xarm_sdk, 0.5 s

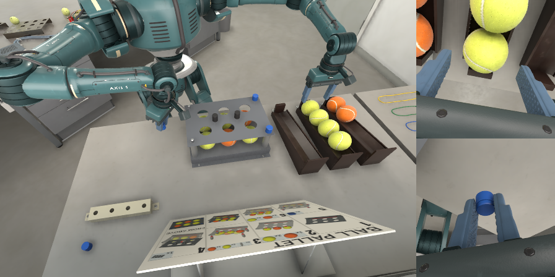R 311 -202 135, -24 -16 -96, 51 -86 2, 21. L 521 349 103, 0 0 -100, -45 -89 0, 79. Base. Camera 791 -307 626, -53 31 -79, 57 82 -6
right.set_servo_cartesian([311.2, -202.0, 134.8, 179.0, 17.1, 30.7])
right.set_gripper_position(158)
left.set_servo_cartesian([521.0, 349.0, 102.7, 179.7, -0.1, -27.0])
left.set_gripper_position(614)
base.move(0.0, 0.0, 0.0)

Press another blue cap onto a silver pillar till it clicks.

right.set_servo_cartesian([281.9, -94.0, 154.9, 179.7, 17.3, 32.7])
right.set_gripper_position(4)
left.set_servo_cartesian([521.1, 349.1, 102.3, 179.7, -0.1, -27.0])
base.move(-0.1, 0.1, 0.0)
